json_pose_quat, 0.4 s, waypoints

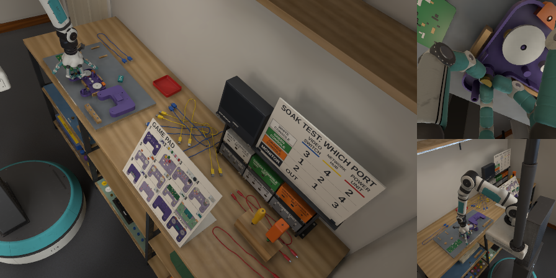R 494 146 839, 0 0 -100, -37 -93 0, 15, tips 0 -15 133, 107 -34 135, 9 13 133, -9 13 132, -102 -33 138. Base. Camera 40 -1109 1983, 51 37 -78, 73 -66 17
{"arm": {"position": [0.494, 0.146, 0.839], "rotation": [0.001, 0.983, -0.186, -0.002], "gripper": 0.015, "thumb": [0.000, -0.015, 0.133], "index": [0.107, -0.034, 0.135], "middle": [0.009, 0.013, 0.133], "ring": [-0.009, 0.013, 0.132], "little": [-0.102, -0.033, 0.138]}, "base": [0.000, 0.000, 0.000]}

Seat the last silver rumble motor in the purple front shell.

{"arm": {"rotation": [0.002, 0.983, -0.186, -0.002], "gripper": 0.021, "thumb": [0.000, -0.018, 0.133], "index": [0.109, -0.035, 0.133], "middle": [0.011, 0.015, 0.133], "ring": [-0.011, 0.015, 0.133], "little": [-0.106, -0.034, 0.135]}}
